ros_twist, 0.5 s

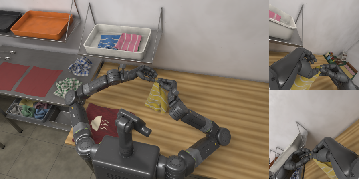R 494 -70 343, 44 89 -11, 89 -45 -5, 0, tips 14 42 126, 20 51 126, 4 49 127, -12 47 122, -27 49 109. L 513 -33 346, -10 -93 -35, -99 12 -3, 22, tips 14 -29 125, 21 -65 125, 4 -65 125, -13 -65 122, -28 -68 109. Base. Camera -302 -249 1293, 58 24 -78, 27 -96 -10

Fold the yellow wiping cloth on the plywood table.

right_twist: {linear: {x: 0.000, y: -0.001, z: 0.001}, angular: {x: 0.00, y: 0.00, z: 0.00}}
right_gripper: {position: 0.000}
right_thumb: {thumb_x: 0.000, thumb_y: 0.000, thumb_z: 0.000}
right_index: {index_x: 0.000, index_y: 0.000, index_z: 0.000}
right_middle: {middle_x: 0.000, middle_y: 0.000, middle_z: 0.000}
right_ring: {ring_x: 0.000, ring_y: 0.000, ring_z: 0.000}
right_little: {little_x: 0.000, little_y: 0.000, little_z: 0.000}
left_twist: {linear: {x: 0.000, y: 0.003, z: 0.000}, angular: {x: 0.00, y: 0.00, z: 0.00}}
left_gripper: {position: 0.025}
left_thumb: {thumb_x: 0.001, thumb_y: 0.006, thumb_z: 0.000}
left_index: {index_x: 0.000, index_y: -0.005, index_z: 0.000}
left_middle: {middle_x: 0.000, middle_y: -0.005, middle_z: 0.000}
left_ring: {ring_x: 0.000, ring_y: -0.006, ring_z: 0.000}
left_little: {little_x: 0.000, little_y: -0.003, little_z: 0.000}
cmd_vel: {linear: {x: 0.000, y: 0.000}, angular: {z: 0.000}}
